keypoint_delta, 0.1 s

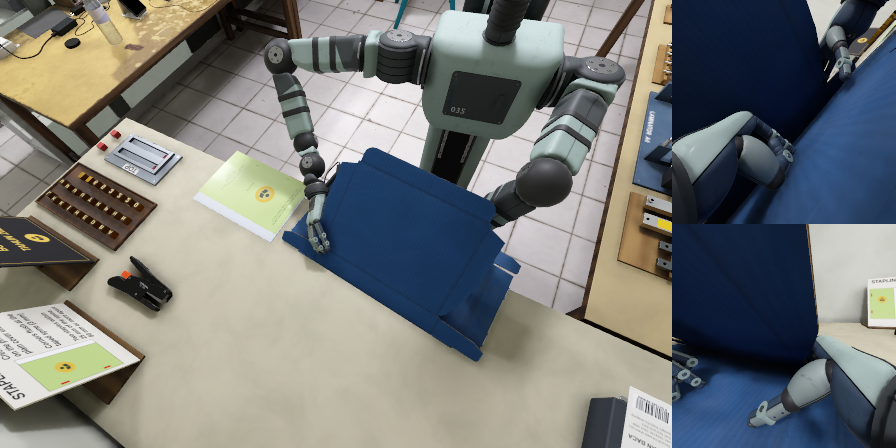R -49 773 390, 61 53 -59, -54 -26 -80, 81, tips 12 -11 103, 18 88 105, 4 91 105, -10 95 100. L 71 798 347, -59 69 -43, 56 72 40, 0, tips 18 -37 67, 14 -40 105, 5 -36 63, -9 -34 56. Base. Camera 1606, -6 87 48, 100 6 0

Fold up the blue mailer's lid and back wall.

R498500497503498504502505503t501500500i500501499m499497500r499489503 L499513498500499499500499499t501501501i503513494m500499500r500501500 B500500500
